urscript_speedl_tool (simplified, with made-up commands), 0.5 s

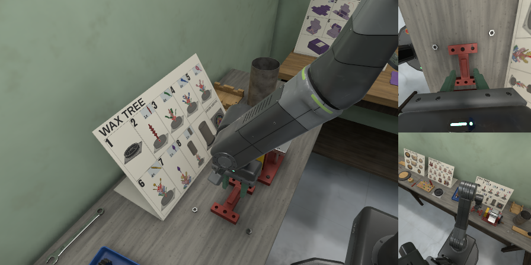R 67 566 369, 0 100 0, -84 0 54, 42. Camera 626, -3 69 72, 100 5 0

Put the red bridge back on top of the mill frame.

speedl(in_tool([0.001, 0.000, 0.079, 0.00, 0.00, 0.00]), a=5)
rq_move(158)
